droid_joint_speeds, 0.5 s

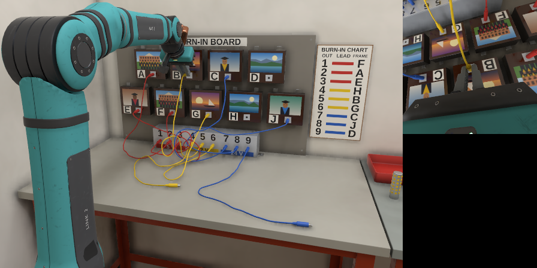R joints -11 -1 93 -3 41 4, 797 132 1111, 73 10 -68, -14 99 0, 11. Camera -325 -465 1277, 86 41 -30, 43 -90 -1

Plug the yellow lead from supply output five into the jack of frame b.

[0.00, 0.04, -0.03, 0.01, -0.01, -0.01, 1.00]
